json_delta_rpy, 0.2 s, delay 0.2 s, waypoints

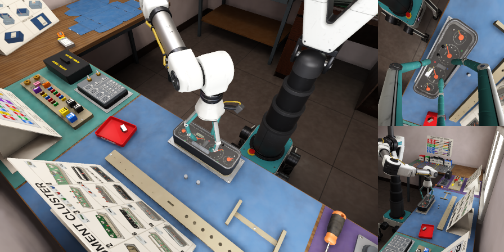R 446 -149 77, 0 0 -100, 100 1 0, 64, tips 0 -39 200, 33 19 199, -33 19 199. Base. Camera 811 62 684, -49 -38 -79, -62 78 0

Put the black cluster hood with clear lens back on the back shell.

{"arm": {"position": {"x": -0.1, "y": -0.1, "z": -23.3}, "rotation": {"roll": -0.2, "pitch": -0.2, "yaw": -0.6}, "grip": 0.37, "thumb": {"thumb_x": 0.0, "thumb_y": 0.7, "thumb_z": -0.5}, "index": {"index_x": 0.4, "index_y": 0.4, "index_z": -0.1}, "middle": {"middle_x": -0.3, "middle_y": 0.3, "middle_z": 0.1}}, "base": {"forward": 0.0, "left": -0.4, "turn_left": 0.0}}
